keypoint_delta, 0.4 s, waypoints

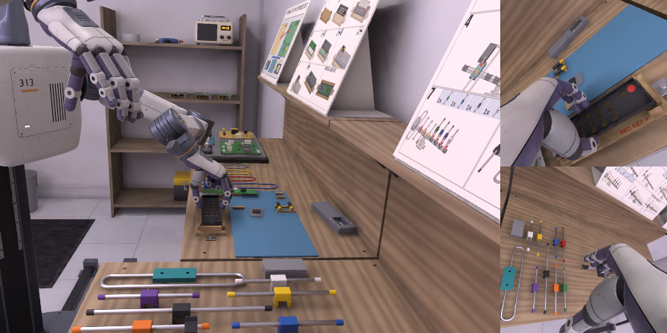R -211 95 589, 0 100 0, 93 0 -38, 96, tips 15 -12 123, 21 106 124, 4 106 125, -13 107 122, -28 104 102. L -82 392 973, 1 100 0, -99 1 -10, 43, tips 15 -18 124, 24 -76 125, 6 -76 125, -10 -43 56, -22 -42 50. Base. Camera 1210, 1 28 96, 100 -5 0

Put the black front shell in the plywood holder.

L499507500506499501497499500t500501500i500499500m500499500r500500500l501501501 B500500500
